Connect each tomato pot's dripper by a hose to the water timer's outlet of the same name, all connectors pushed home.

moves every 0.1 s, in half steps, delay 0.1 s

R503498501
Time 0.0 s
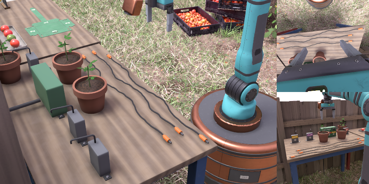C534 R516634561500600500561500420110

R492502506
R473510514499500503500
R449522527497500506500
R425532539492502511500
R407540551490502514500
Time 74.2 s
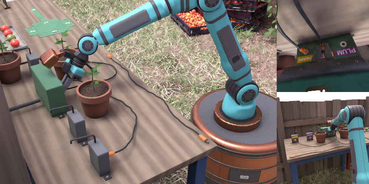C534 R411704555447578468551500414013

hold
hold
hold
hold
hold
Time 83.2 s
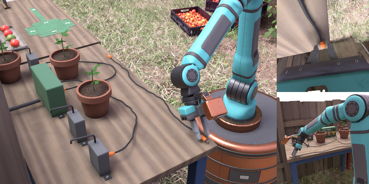C534 R554711484528585455585499552030

R501506502
hold
R501500502501500502470
R501498502
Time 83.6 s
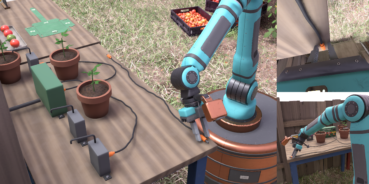C534 R554713484528585456585499552030

hold
hold
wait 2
R496486500498504501500
R490474498498508501500
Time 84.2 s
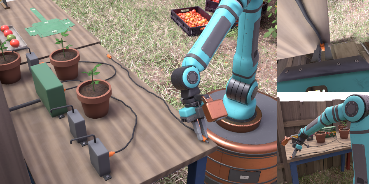C534 R554713484527585456585500552013

R478464493497516504500
R465460489497522506500
R446460483496530509500
R431462480495536512500
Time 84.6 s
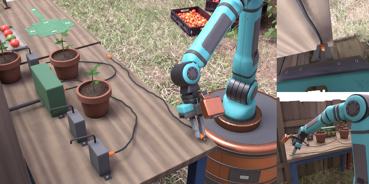C534 R551709482522585453589502545013

R417466480494542514500
R410468479495546516500
R405472482496546518500
R401472484496548518500
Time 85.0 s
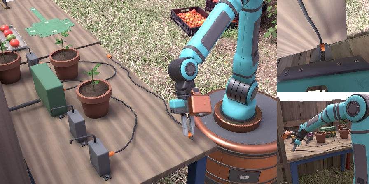C534 R538704479506585448597509524013

R401476488497548520500
R401478493499548519500
R402478497499548519500
R402480499500548518500
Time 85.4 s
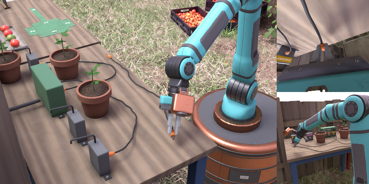C534 R523700477484584448598518499013

R403482503503548519500
R403482505503550519500
R404486510505550518500
R405488513505550518500
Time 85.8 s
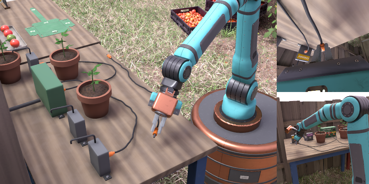C534 R508698477464582456593526475013

R405490518507548517500
R406490519509548518500
R408494523511548517500
R407496526510550515500
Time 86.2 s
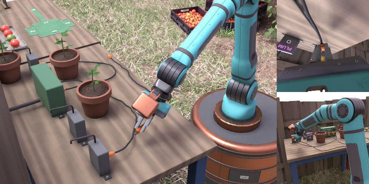C534 R495697479450580468583534455013

R409500529510550515500
R408502532510550515500
R413506532511546512500
R416508530512542510500
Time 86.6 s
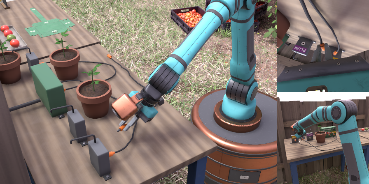C534 R479697483437577489564543436013

R426512527511536508500
R435512523508530507500
R447510516505522506500
R460506510504514503500
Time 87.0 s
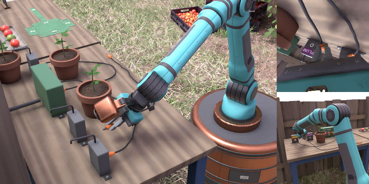C534 R467699487434575506548549427013

R474502507
hold
hold
hold
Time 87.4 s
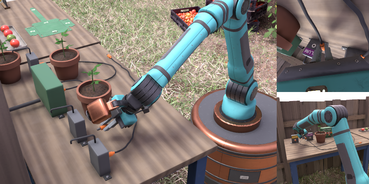C534 R463700487434574510545550426013

hold
R492502511
R484504522
R470510538
R462512549498500501500
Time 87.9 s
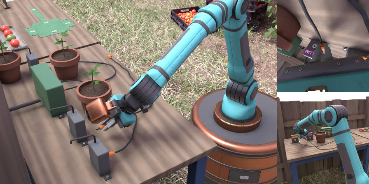C534 R461701489433574510545550426013

R457514552
R454514551499500503500
R458512540
R462508531
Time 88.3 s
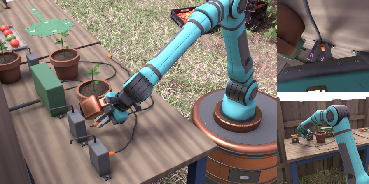C534 R456703495433574509545550426013

R469504518
R474502511
R479500504
R483498498500498500500
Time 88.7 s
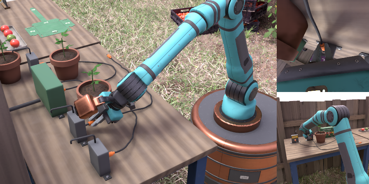C534 R450704499433573509544550426013

R486498494
R486496491
R486498491498500501500
R487498493
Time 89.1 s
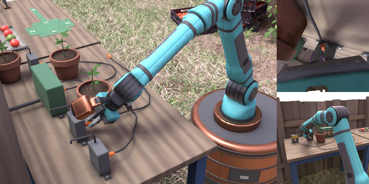C534 R447705498433573509545550426013

R490498494
R491498496499498503500
hold
hold
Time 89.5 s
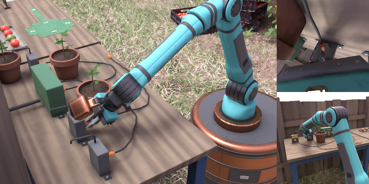C534 R446705498433574509545550426013

hold
R494498497
R489498497
R486498494
R482498491497498504500
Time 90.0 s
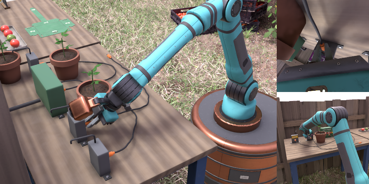C534 R446705498433573509545550426013

R479498491
R478498489
R478500489
R478500489
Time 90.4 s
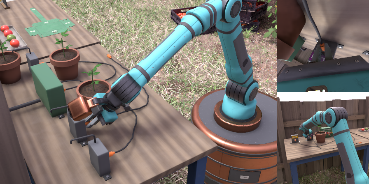C534 R445705497433574510545550426013

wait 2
R489498497497496504500
R495498498498498501500
R501496502500498500500
R504496503501500497500
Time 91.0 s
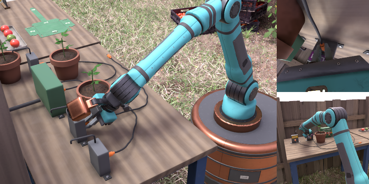C534 R445705497433574510545550426013

R505496504
hold
hold
hold
R504496503500500500517
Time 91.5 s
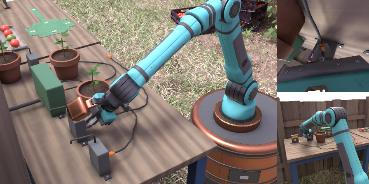C534 R445704497434574510545550426013

hold
hold
hold
R505490502
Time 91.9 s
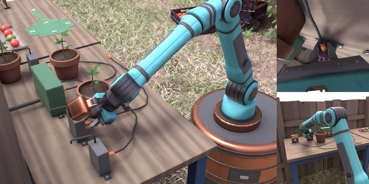C534 R445704497434574510545550426030

R510476502499502498500
R522456502499506498500
R536436504496510497500
R555422510496516497500
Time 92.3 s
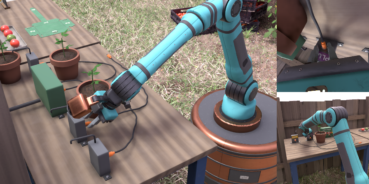C534 R447701497434575510544549425030

R576410521494522497500
R589410537490530494500
R595418557487534493500
R591432575486538494500
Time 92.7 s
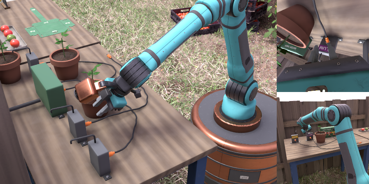C534 R458688500437577515536545418030

R579446592486540494500
R567460607484542495500
R553470619484544495500
R541482627485544497500
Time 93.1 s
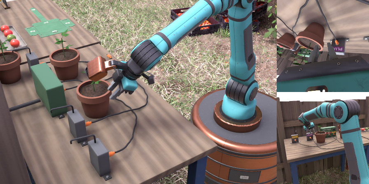C534 R470680514444580521519537409030

R531490633485542497500
R521498636486542498500
R513504638486540498500
R505508639488540499500
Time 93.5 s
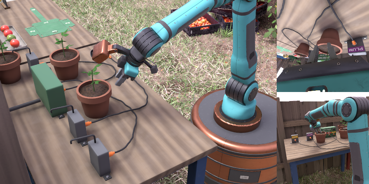C534 R475679534450583526498529404030

R501510640488538499500
R494514641489538501500
R492514640488538502500
R487520640488538504500
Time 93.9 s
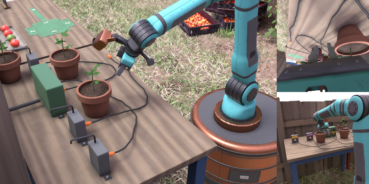C534 R474681556456585530478522405030

R485520641490538503500
R483522640491536505500
R480524639491536505500
R477526638491536505500
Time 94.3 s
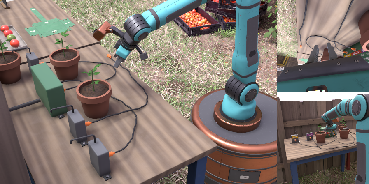C534 R471684578461586533459516410030

R477528638491536505500
R475528637491534505500
R475532637492534506500
R474532636494534505500
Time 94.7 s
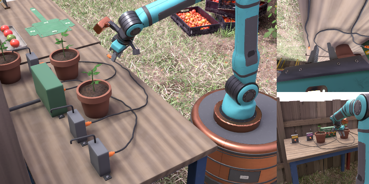C534 R467689599466587535442510419030

R472534636494536505500
R471536635494536505500
R471538635495536507500
R472540627495534507500
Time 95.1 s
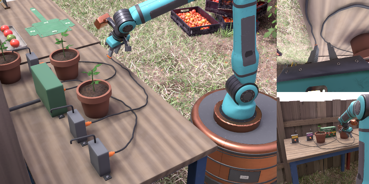C534 R463695620471588537427505431030

R476540618497532506500
R479542603498526505500
R483540583498522505500
R486536564499516503500
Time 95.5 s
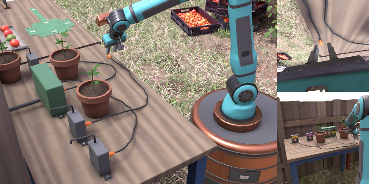C534 R458702639474588540417501444030

R491530543499512503500
R493522526
hold
hold
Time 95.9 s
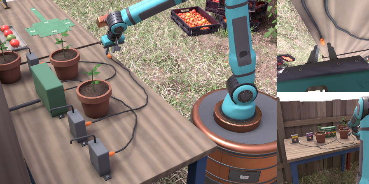C534 R457707645476588541414500450030

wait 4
R504496498
hold
hold
R502500499
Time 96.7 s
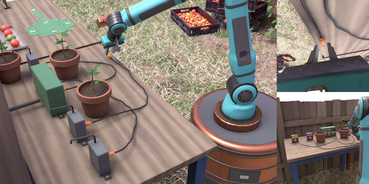C534 R456707646476588541413499450030

R500504500
R499508503500498500500
R499510503
R499510503500496500500
R501510502
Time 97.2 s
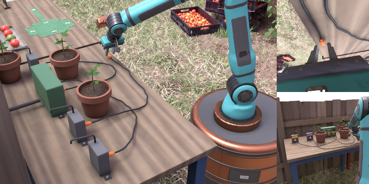C534 R456708646476588541414500450030

R501510502
R503510501
R502512499
R502512499
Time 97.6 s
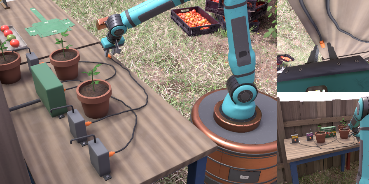C534 R456710646475588541414500448030

R502514499
hold
hold
hold
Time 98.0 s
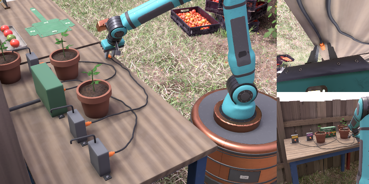C534 R456713646475588541414500448030

R503498501500500500470
hold
hold
hold
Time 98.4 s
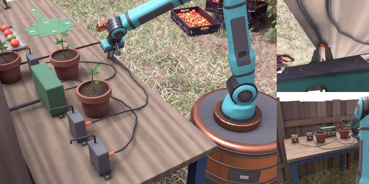C534 R456713646475588540414500448013

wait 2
R502486495500496500500
R498474488498492501500
R495464473499486503500
R491458457497478504500
R487460437497470506500
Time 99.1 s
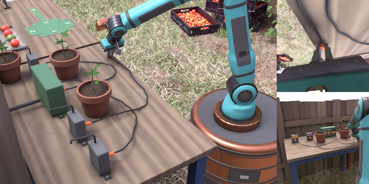C534 R455711645474588539416499446013

R486460422495464507500
R485464406493460508500
R485468393491456509500
R487472388491454509500
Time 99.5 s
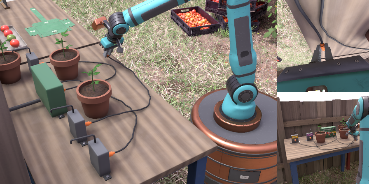C534 R453705634465588532427496432013

R488474382489452508500
R489476384489452508500
R489478384486452507500
R488482387486452507500
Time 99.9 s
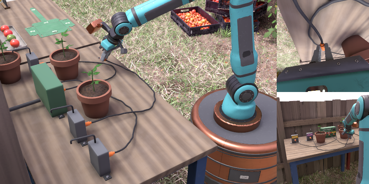C534 R451701617455588518446490416013

R488484387486452507500
R487484388488452506500
R486484390485452506500
R482486392484450504500
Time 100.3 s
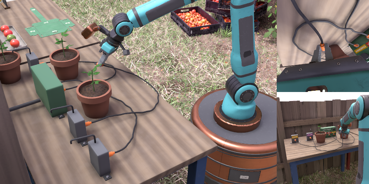C534 R449699601450587502466483407013

R480486396483450502500
R476488402483450502500
R473486406485452501500
R467490411484452499500
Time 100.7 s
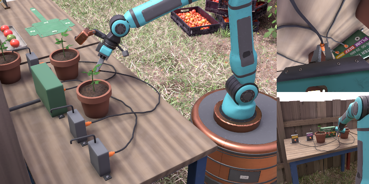C534 R446698585451585483492476403013

R460490415484452499500
R450492422483450498500
R442492428483452498500
R436494438483454498500
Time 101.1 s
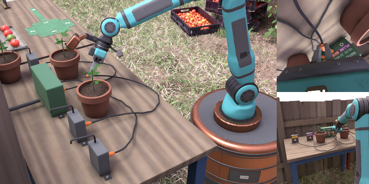C534 R440696569459583462519468407013

R434496447485458497500
R435498457487466496500
R440500463491472496500
R453500470494480497500
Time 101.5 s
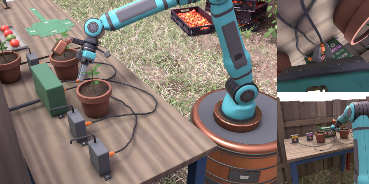C534 R429696560471580448539460417013

R466500477
R481500485
R492498493498498501500
hold
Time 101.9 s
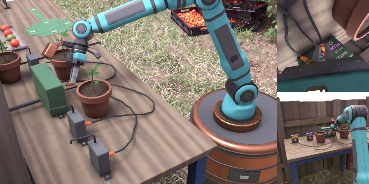C534 R423696556477579444546457422013

hold
hold
R506502490
R509510479
